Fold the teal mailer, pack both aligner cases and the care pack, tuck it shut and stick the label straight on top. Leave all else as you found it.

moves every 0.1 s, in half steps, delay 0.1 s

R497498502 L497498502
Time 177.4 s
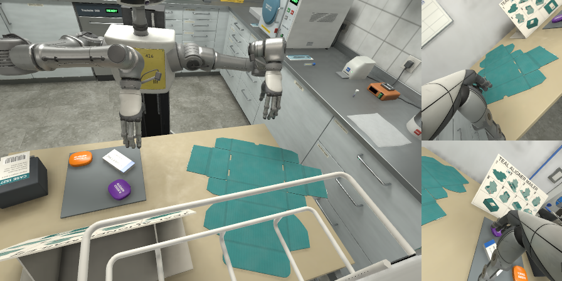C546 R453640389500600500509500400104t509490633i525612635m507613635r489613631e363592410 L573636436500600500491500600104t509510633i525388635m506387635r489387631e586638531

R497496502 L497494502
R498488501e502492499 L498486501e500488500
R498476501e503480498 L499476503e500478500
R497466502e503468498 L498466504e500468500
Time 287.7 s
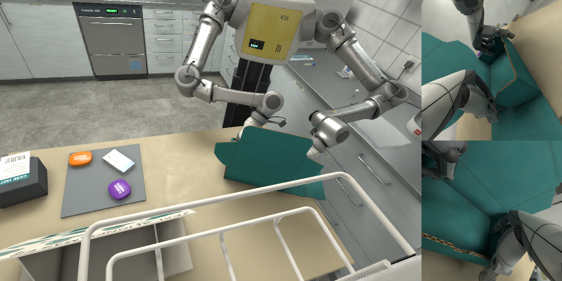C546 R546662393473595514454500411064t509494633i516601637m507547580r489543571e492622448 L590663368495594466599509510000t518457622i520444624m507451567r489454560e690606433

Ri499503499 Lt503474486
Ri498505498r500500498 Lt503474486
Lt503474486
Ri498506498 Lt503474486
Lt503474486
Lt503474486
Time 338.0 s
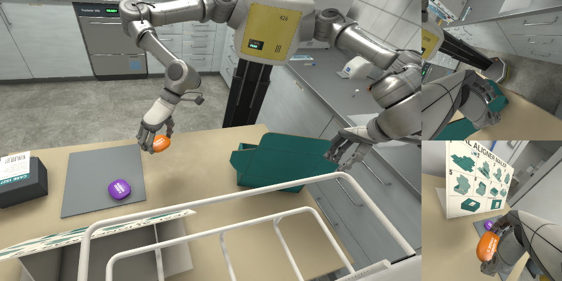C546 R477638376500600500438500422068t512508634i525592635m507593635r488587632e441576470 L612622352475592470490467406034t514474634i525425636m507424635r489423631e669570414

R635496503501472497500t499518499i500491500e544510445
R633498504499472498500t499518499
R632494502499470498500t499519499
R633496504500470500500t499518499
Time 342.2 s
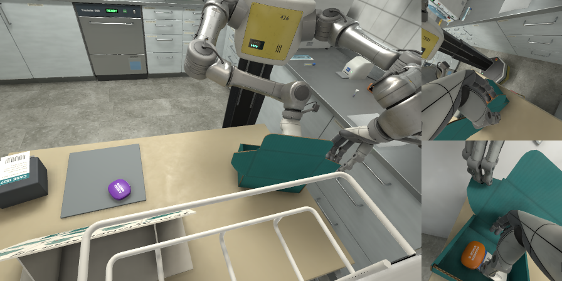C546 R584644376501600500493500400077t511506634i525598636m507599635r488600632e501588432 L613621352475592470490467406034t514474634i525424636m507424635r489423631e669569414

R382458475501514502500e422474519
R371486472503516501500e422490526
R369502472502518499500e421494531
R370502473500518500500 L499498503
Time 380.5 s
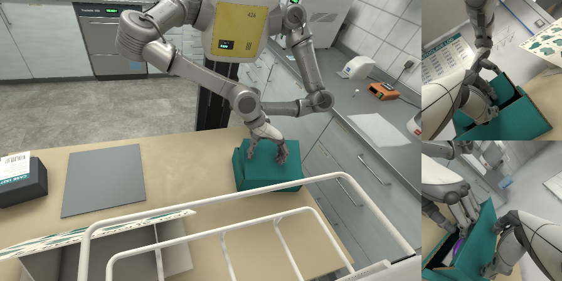C546 R563641372503598478600497497081t511502633i522600635m507599635r489600631e457565407 L562648392508567426493574566011t517462633i525431636m506439633r489432631e643637458

R498524515 L514440550m501487504e514490496
R499526514 L526428547t500499500i500499500m500489503
R499528510e504518500 L530434538t501496500i500501500m500501500e520496514
R499530510e506518499 L525450527m499505499e513508522
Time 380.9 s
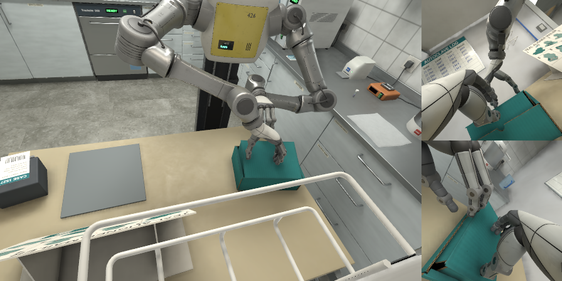C546 R562645374503598479600497496081t511503634i523601635m507599635r489600631e456569407 L565636402507567426493574567026t515471635i525430636m507426637r488431632e645636459

R498530508 L515470517e506508517
R499528505i501499500
R498522501
R498516501
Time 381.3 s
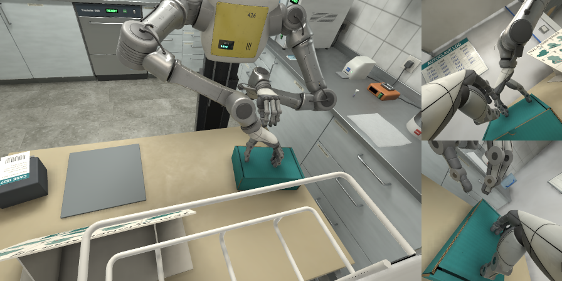C546 R562650375502598479600497497081t511503633i524600635m507599635r489600631e456572407 L568631404507567426493574567020t515468635i525432636m506431636r488431632e647637462

hold
R498508501
R498484501
R498454501
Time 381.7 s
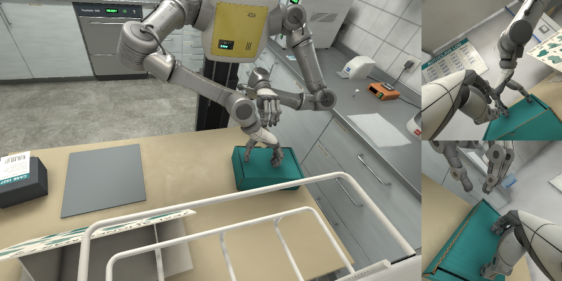C546 R562650375502598479600497497081t511503633i524600635m507599635r489600631e456573407 L568631404507567426493574566020t515468635i525432636m506431636r488431632e647637462

R500430500t500499500
R498430504m500501500
R499454505
R499482503
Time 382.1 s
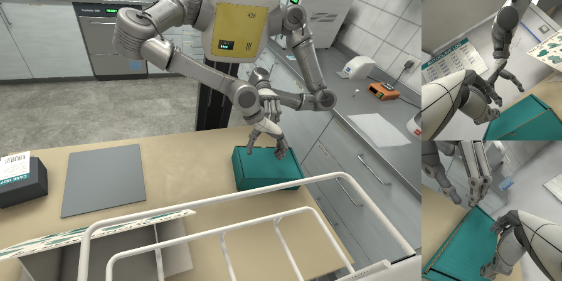C546 R562637375503598479600497497081t511503634i525599635m507600635r489600631e455564408 L568631404507567426493574566020t516468635i525432636m506431636r488431632e647637462

R500498500 L500500500
hold
hold
hold
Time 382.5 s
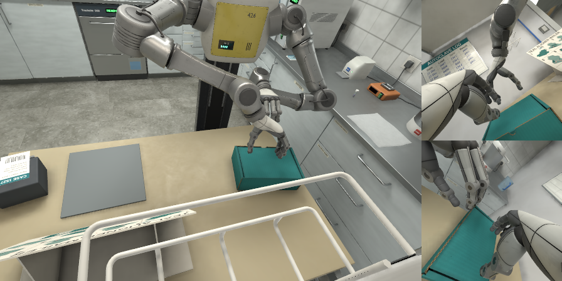C546 R562637375502598480600497497081t511502634i525599635m507600635r489600631e455562408 L568632404507567426493574566020t515468635i525432636m506431636r488431632e647637462

R485474509486496504500t501505500i500496500m500496500r500497500 L506496499503510498500t500502500i500497500m500497500r500497500
R463452515471492506500t501508500i500493500m500493500r500493500 L513496490508522498500t499505500i500495500m500495500r500495500
R432440520463488508500t502511500i500490500m500490500r500490500 L521492485508530498500
R403446521459488509500t502511500i500489500m500489500r500489500 L525492483508534498500
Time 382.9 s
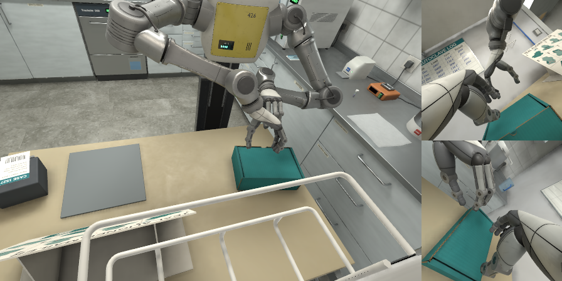C546 R557630376501594467600499501071t512508634i525594635m507595635r489596631e451561409 L569631402501569428501572569026t515471635i525428636m506428636r488428632e652633463

R382466517457488510500t502511500i500489500m500489500r500489500 L527490479510534497500e594404521
R370494513458486511500t502510500i500489500m500489500r500489500 L526492477511534498500e586398523
R365508509456486512500t501509501i500489500m500489500r500489500 L528490476511536498500
R365512509456488512500t501508501i500489500m500489500r500489500 L529492478511536498500
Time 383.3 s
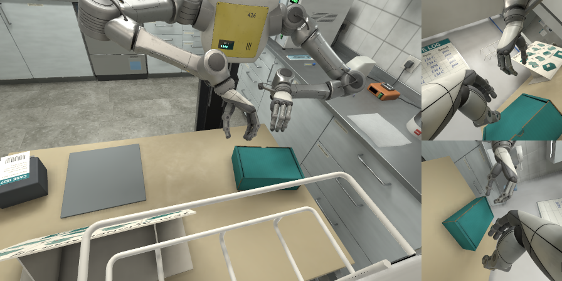C546 R533624378499580439599508509044t514521634i525580635m507581635r489582631e428559420 L575630398486574435520567572030t515473635i525427636m506427636r488426632e670616467

R366514510458488511500t501508500i500495500m500495500r500495500 L529490478511536498500
R366514510458486511500t500503500i500496500m500496500r500496500e400520609 L529492478511536498500
R365514509458484511500i500499500m499500500r500498500e408512618 L528490476510536497500
R364514507460482515500t500505499i500496499m500498500 L528492476511534496500
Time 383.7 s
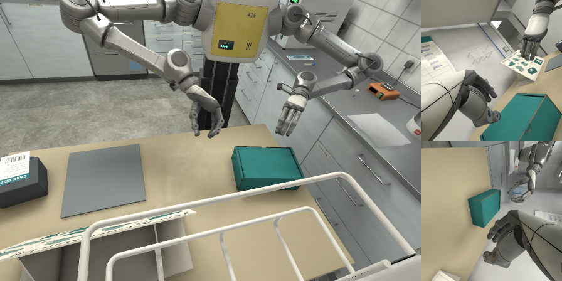C546 R506625379501557418597519514028t515528634i525572635m507573635r489573631e406565441 L580629393473579446539561569030t515473635i525427636m506427636r488426632e682598474

R363514505469478523500t500501500i500499500 L527490475511532491500
R362514504478474530500t500504499i500498500 L527492475511530484500
R364510502482470532500t500509498i500495499m500497499 L525492476511528479500
R364510502482470532500t500499500i500501500m500499500 L524492474511528479500
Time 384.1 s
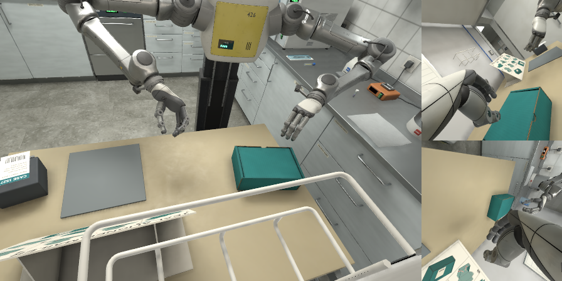C546 R478627379508540409589538525023t515531634i525570635m507572635r489572631e392561465 L585628388470586459559551562030t515473635i525427636m506426636r488426632e685583474

R362510504482470532500 L521494473509528480500
R360512505482472532500m500501501 L520494474509528480500
R360508505482472532500 L519498473511528479500
R362506504482472532500 L516500469511526479500
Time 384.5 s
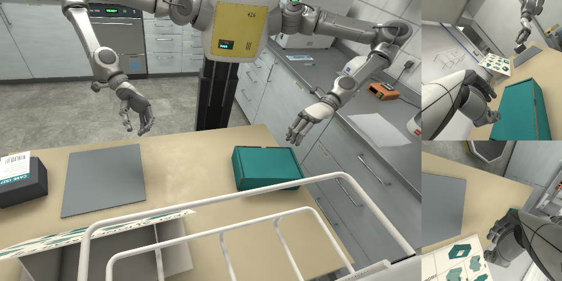C546 R450628379521531407571560536025t515530634i525571635m507571635r489572631e387556482 L589628383475592471577537551030t515473635i525427636m506426636r488426632e682564467

R364506502483472534500 L514504468510526478500
R366506501484474535500 L509508469510528478500
R367504503485476537500 L506510468510528478500
R365504504486478539500 L503512470511526479500
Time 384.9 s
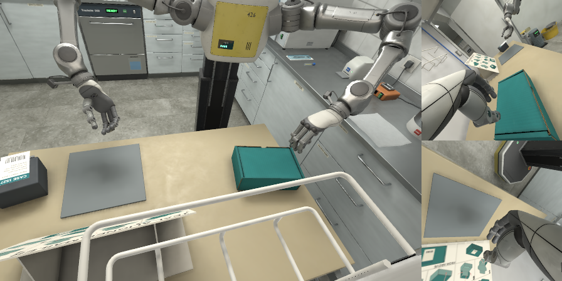C546 R423630379533526409547579540025t515530634i525571635m507571636r489572631e388550488 L592630376484597481591522536030t515473635i525427636m506426636r488426632e672548455

R365502504487480540500 L499512475511526479500
R368504505487480540500 L497512479509524480500e438484447
R369504504486480539500 L498508485508522481500e445490456
R369504504486480539500 L500508488507518484500
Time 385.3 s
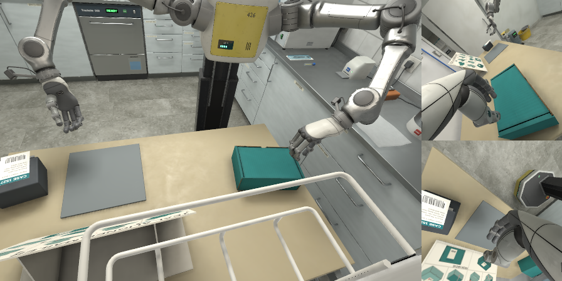C546 R395631379541527413516592536025t515530634i525571635m507571636r489572631e388549489 L592633371496599490598506520030t515473635i525427636m506426636r488426632e659542444

R369502504487480540500 L500502496504510491500
R369504504488482538500
R375516498493490523500e493572469 L502498503
R387532491
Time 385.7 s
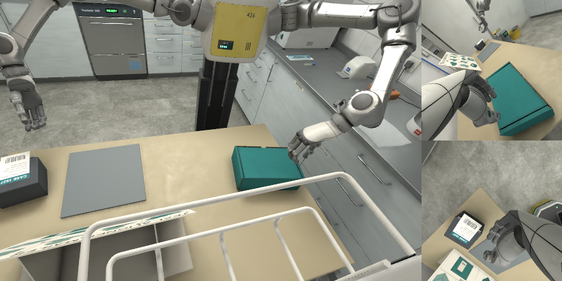C546 R368632380546531417487595528025t515530634i525571635m507571636r489572631e387556488 L592633370501600493599500514030t515473635i525427636m506426636r488426632e654541440

R432558476
R474578469
R505572469
R514552477
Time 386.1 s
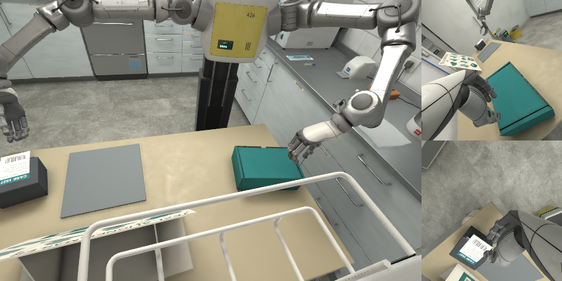C546 R355644375546531417486595528025t515530634i525571635m507571636r489572631e387575478 L592634370501600493599500514030t515473635i525427636m506426636r488426632e653541439

R513528490
R506508499
hold
hold
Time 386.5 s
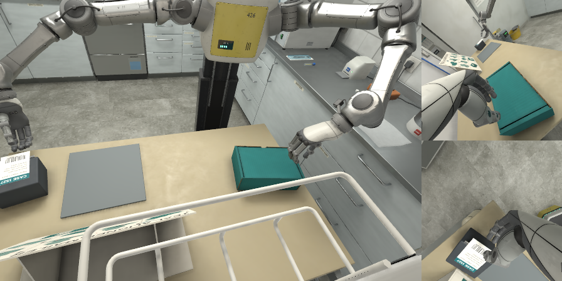C546 R356650372545531416486595528025t515530634i525571635m507571636r489572631e388582475 L592633370501600493599500514030t515473635i525427636m506426636r488426632e654541440

hold
hold
R507496503 L504500502
L507500503
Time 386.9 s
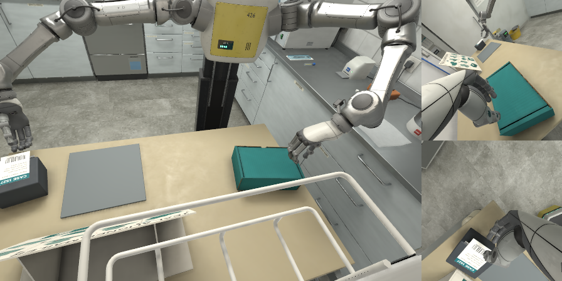C546 R356650372545531416486595528025t515530634i525571635m507571636r489572631e388582475 L592633370501600493599500514030t515473635i525427636m506426636r488426632e654541440

R505496504
hold
hold
R507506496t500501500i500499500m500498499r500498500
R511514487t500502500m500499500
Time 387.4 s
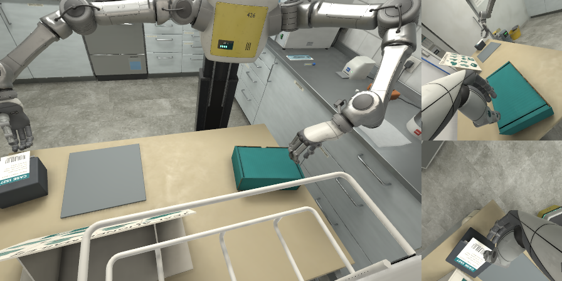C546 R357650372545531416486595528025t515530634i525571635m507571636r489572631e388581475 L593634370501600493599500514030t515473635i525427636m506426636r488426632e654541440

R516516476t500506499i500497499m500498499
R519510473t500499500i500501500m500501500
R518504475t500503500i500499500m500499500
R515500482t500506499i500497500m500498500
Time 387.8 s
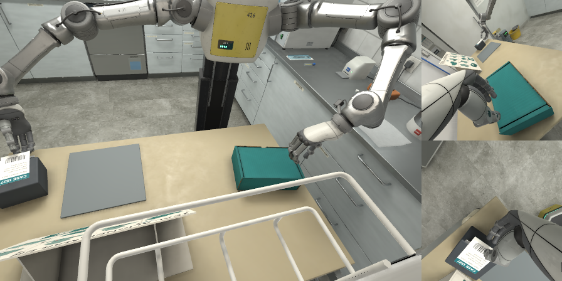C546 R359653367545531416486595528020t516533634i525569635m507570635r489570631e390585471 L592634370501600493599500514030t515473635i525427636m506426636r488426632e654541440

R509498492498502501500t501510498i500494499m500497499
Rt500498500i500501500m500501500
Ri500502501m500501501
R502496503t499495502i500501501m500500501r500498500
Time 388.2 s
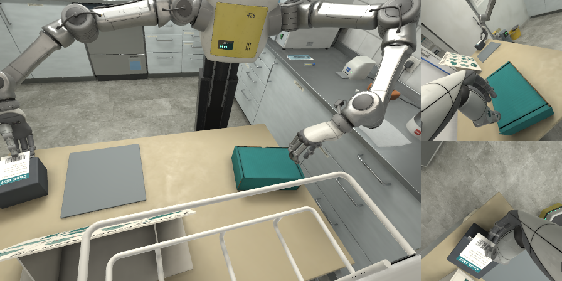C546 R361654365545531416485595527012t517539633i525566634m507568634r489570631e391586469 L593634370501600493599500514030t515473635i525427636m506426636r488426632e654541440

Rt500501501i500497500m500496500r500495500
Ri500495500m500494500r500495500
Rt501505500i500495500m500495500r500495500
Rt501504500i500496500m500495500r500495500
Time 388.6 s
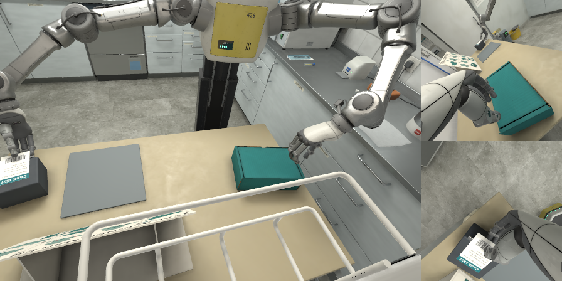C546 R361653364544531416485595527015t516535634i525566635m507566635r489566631e391586469 L593634370501600493599500514030t515473635i525427636m506426636r488426632e654541440

Rt501504500i500495500m500495500r500495500
Rt501504500i500495500m500495500r500495500
Rt501504500i500495500m500495500r500495500
Rt501504500i500495500m500495500r500495500
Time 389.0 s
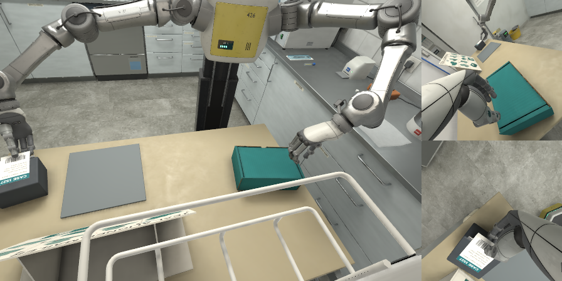C546 R361653365545531416485595527004t517540634i525560636m507559636r489560632e391586469 L593634370501600493599500514030t515473635i525427636m506426636r488426632e654541440

Rt501504500i500496500
Rt500502499i500499499m500499499r500496500
Rt501506497i499497498m500499498r500496500
Rt501511496i499495498m500497498
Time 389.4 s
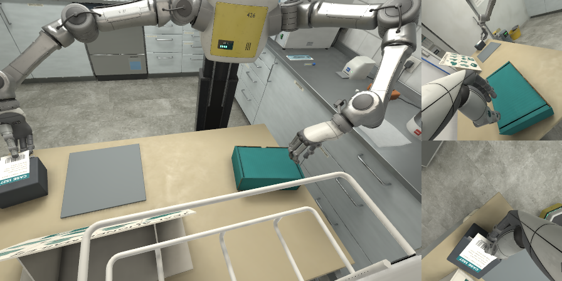C546 R361653365544531416485595527000t517542635i525556636m507556636r489555632e391586469 L592634370501600493599500514030t515473635i525427636m506426636r488426632e654541440

Rt501511496i499495498
Rt501510497
Rt501510497i499494498m499496498r500499500
Rt501510497
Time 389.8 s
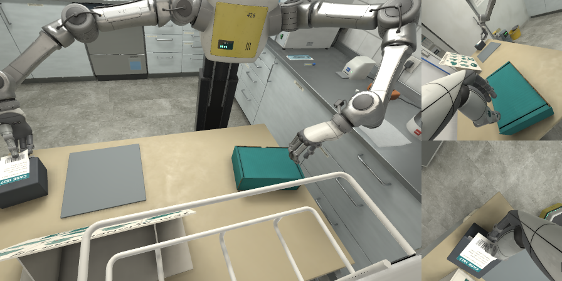C546 R361653364545531416485595527000t517543634i525556635m507556635r489552632e391586469 L593634370501600493599500514030t515473635i525427636m506426636r488426632e654541440

Rt501510497
Rt501510496
Rt501510496
Rt501510496
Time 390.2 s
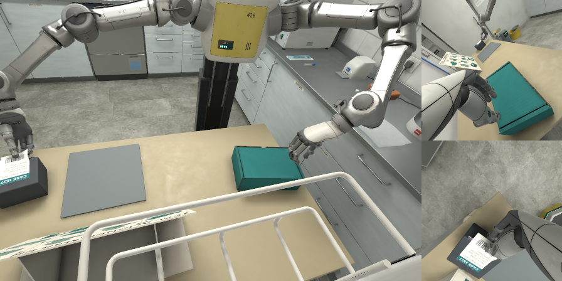C546 R361653365545531416486595527000t517543634i525556635m506556635r489551632e391586469 L593634370501600493599500514030t515473635i525427636m506426636r488426632e654541440

Rt500510497
R500496504t500510497
Rt500510497
Rt500510497
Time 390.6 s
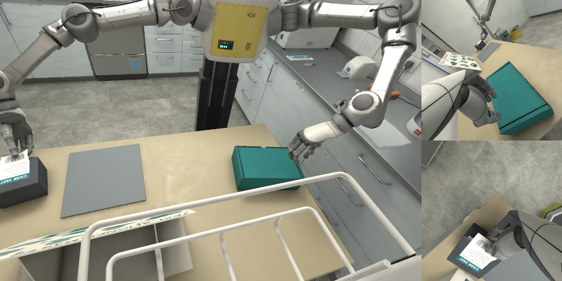C546 R361653364545531416486595527000t517543634i525556635m506556635r489551632e391586469 L593634370501600493599500514030t515473635i525427636m506426636r488426632e654541440

Rt500510497
Rt500510496
R500484507t500510496
R498460513t500510496
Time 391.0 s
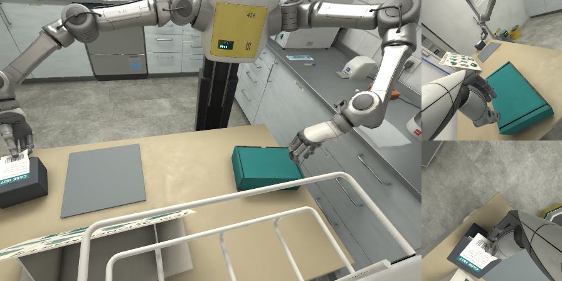C546 R361653365545531416486595527000t517543634i525556635m506556635r489551632e391586469 L593634370501600493599500514030t515473635i525427636m506426636r488426632e654541440

R500430519t500510497
R510402524t500510497
R539408523t500510497 L502498503
R580438520t500510496
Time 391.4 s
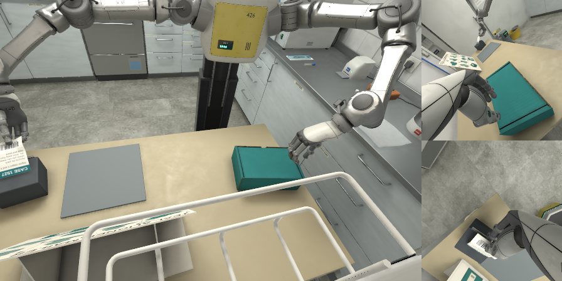C546 R361638368544531416485595527000t517544634i525556636m506556635r489551632e388575475 L592634370501600493599500514030t515473635i525427636m506426636r488426632e654541440

R610470516502500499500t500510496
R619486512502504499500t500510496i498494497
R621494511502506499500t500510497
R620496514500508500500t500510497
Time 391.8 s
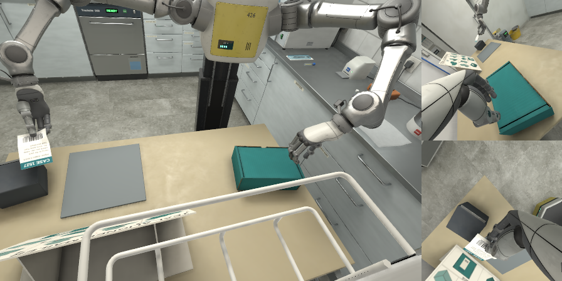C546 R383633370542532415486595529000t517544634i525556635m506556635r489551632e387559483 L592634370501600493599500514030t515473635i525427636m506426636r488426632e654541439

R623494515500508500500t500510497i499494498
R623492515502508499500t500509497
R622494513502508499500t500509497
R621496511504506500500t499509497
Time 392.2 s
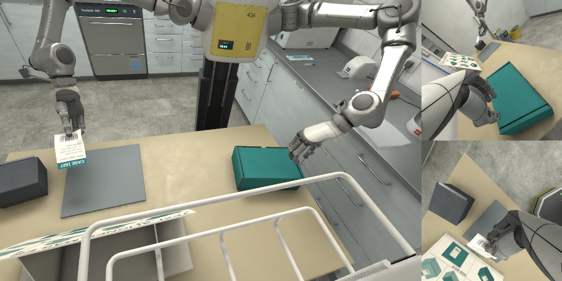C546 R408632373535532412488595530000t517544634i525556635m506556635r489551632e388551485 L592634370501600493599500514030t515473635i525427636m506426636r488426632e654541439

R621496511504506500500t499509497
R621496511503508501500t499509497
R621496511502510499500t499509497
R621494511503510501500t499509497e511528440
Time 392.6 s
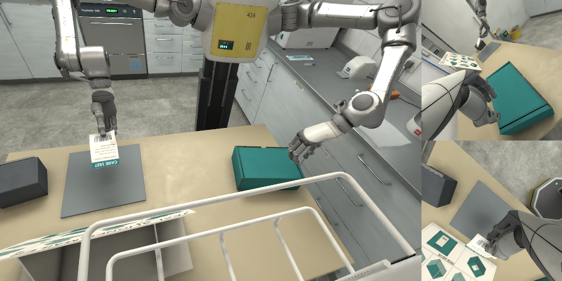C546 R433632375530533411489594531000t517544634i525556635m506556635r489551632e389553481 L592634370501600493599500514030t515473635i525427636m506426636r488426632e654541439

R621494511503510501500t499509497
R620494510503510501500t499510497
R619496512504510500500t499510497
R621496511503510501500t499510496
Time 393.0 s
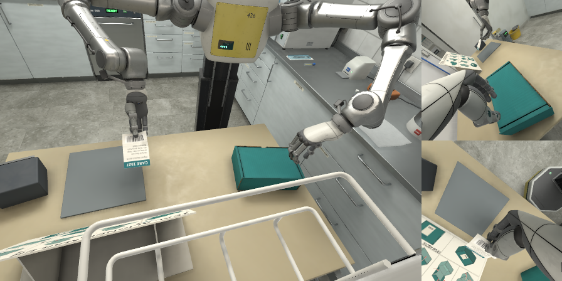C546 R458632377524534409491594533000t517544634i525556635m506556635r489551632e391559469 L592634370501600493599500514030t515473635i525427636m506426636r488426632e654541439

R621496511502510499500t499509496
R621496511502510499500t499509496e561554391
R621494511503510501500t499509497
R622494513501510502500t499510497
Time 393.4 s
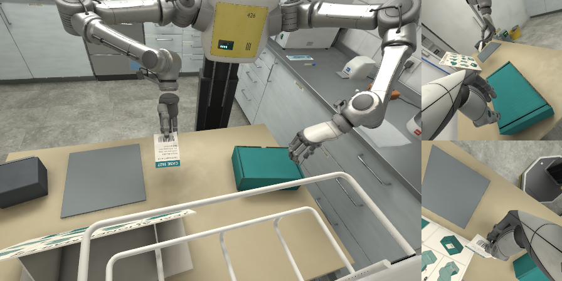C546 R482631378518535408494593535000t517543634i525556635m506556635r489551632e400571448 L592634370501600493599500514030t515473635i525427636m506426636r488426632e654541439

R622496513500510500500t499510497
R622496513502510499500t499510497
R620496514503510501500t499510497e624536407
R619496512503510501500t499510497e630526417
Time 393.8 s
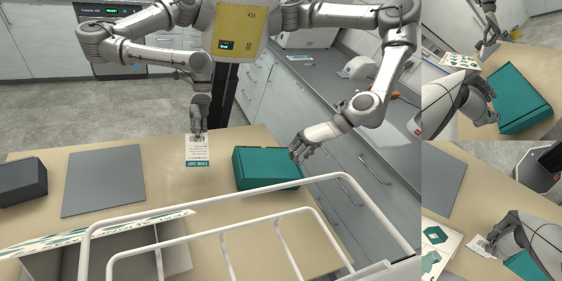C546 R507630381511537408496593536000t517544634i525556635m506556635r489551632e420581426 L593634370501600493599500514030t515473635i525427636m506426636r488426632e654541440

R619496512500508500500t499510497e631520431
R619496512500508500500t499510496
R618496513502508499500t498509496
R618496513t498509496
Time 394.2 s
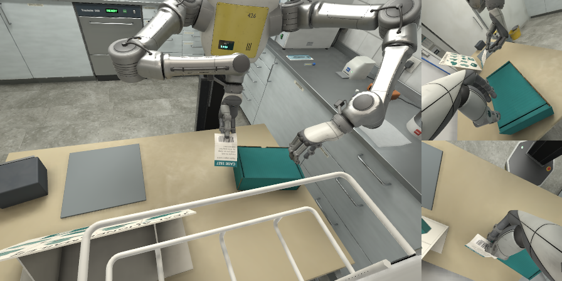C546 R532630382504537407498593537000t517544634i525556635m506556635r489551632e448586411 L593634370501600493599500514030t515473635i525427636m506426636r488426632e654541440

R618498513500502500500t498509497
R616498514t498510497
R605516512t498510497
R585546510t498510497
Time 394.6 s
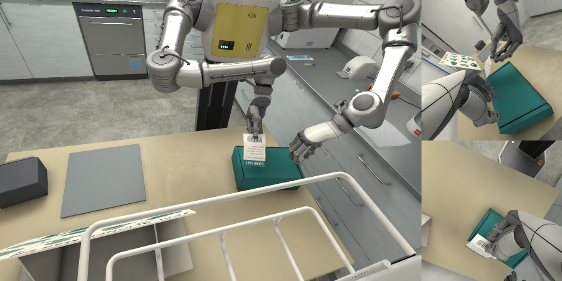C546 R557630385502538408498593538000t517543634i525555635m506556635r489551632e475588406 L593634370501600493599500514030t515473635i525427636m506426636r488426632e654541440

R555558506506498499500t498510497
R521546504515498498500t498510497
R501530502521498499500t498510496
R494522501522498498500t498510496
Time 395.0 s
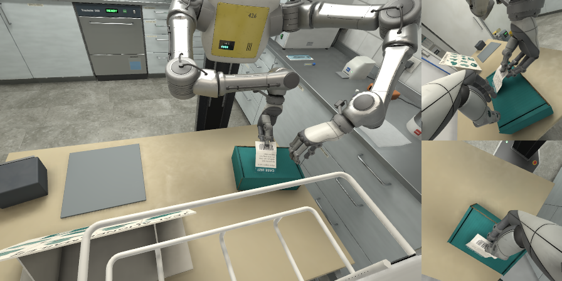C546 R567641386502544410498590544000t517544634i525556635m506556635r489551632e488594407 L593634370501600493599500514030t515473635i525427636m506426636r488426632e654541440

R497518502521500499500t498509496
R498512501519500500500t498509497
R498508501513500499500t498510497
Rt498510497
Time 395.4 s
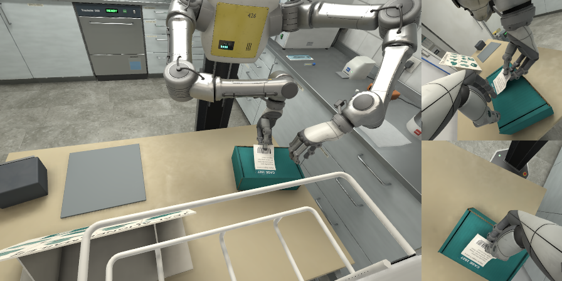C546 R567645386502557418498582557000t517543634i525555635m506556635r489551632e487597408 L593634370501600493599500514030t515473635i525427636m506426636r488426632e654541440

Rt498510497
Rt498510496
Rt498510496
Rt498509496
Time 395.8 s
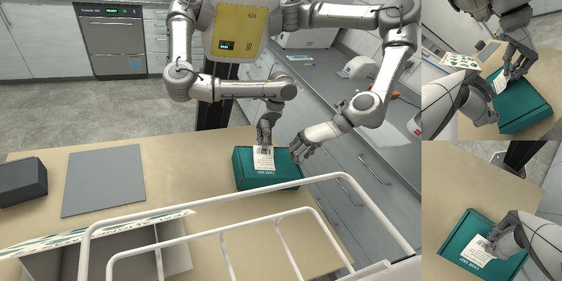C546 R567645386503558418499582558000t517544634i525556635m506556635r489551632e487597408 L593634370501600493599500514030t515473635i525427636m506426636r488426632e654541440

Rt497509497
R496498500t497510497
R493498500t497510497
Rt497510497
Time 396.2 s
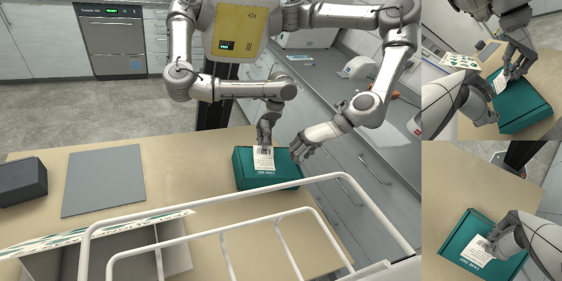C546 R567645386503558418499582558000t517543634i525555635m506556635r489551632e486597408 L593634370501600493599500514030t515473635i525427636m506426636r488426632e654541440

Rt497510497
Rt497510497
Rt497510496
Rt497510496
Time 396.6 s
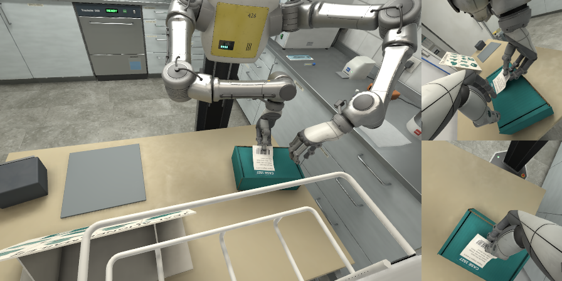C546 R566645386503558418499582558000t517544634i525556635m506556635r489551632e486597408 L593634370501600493599500514030t515473635i525427636m506426636r488426632e654541440

Rt497509496 L495498503
R502498503500498500500t497509497 L478506502
R505498504t497510497 L456516501
R507500503500498500500t497510497 L430526500
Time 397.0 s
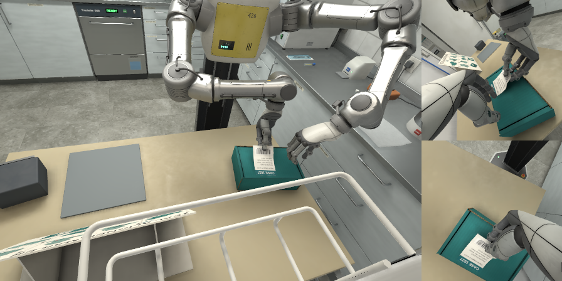C546 R567645386503558418498582558000t517543634i525555635m506556635r489551632e486597408 L590635370500600493599501514030t515473635i525427636m506426636r488426632e653541439

R507500503t497510497 L411534500
Rt497510496 L413538499
Rt497510496 L425536499500502500500
Rt497509496 L449534500
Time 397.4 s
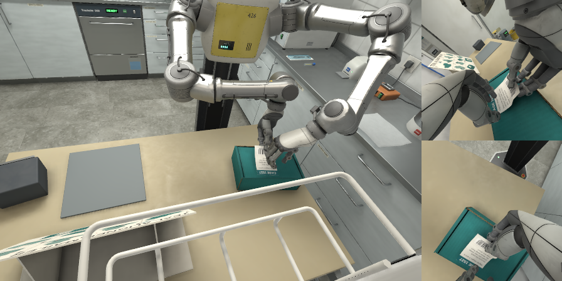C546 R568645386504558418498582558000t517544634i525556635m506556635r489551632e488597408 L574642369501600493599500514030t515473635i525427636m506426636r488426632e644545432

Rt497509497 L472534503
Rt497510497 L489528502
Rt496510497 L497518502
Rt496510497 L499514503
